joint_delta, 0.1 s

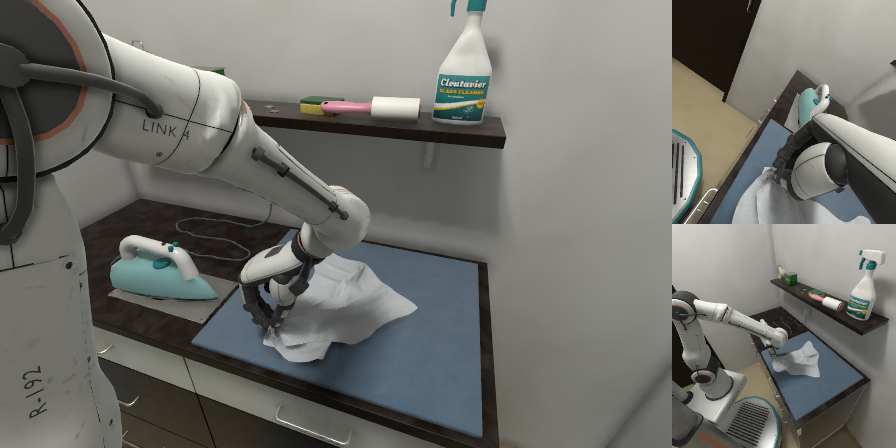R joints 58 7 125 21 74 -146, 362 -248 64, 1 -1 -100, 73 68 0, 0, tips 23 63 174, 33 79 178, 8 74 175, -15 61 79, -32 59 73. Torso joints 495. Camera -129 -153 578, 77 -37 -51, -43 -90 0

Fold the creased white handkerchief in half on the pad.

R466501515531464521500t503529486i497483493m499489494r500500500l501500501
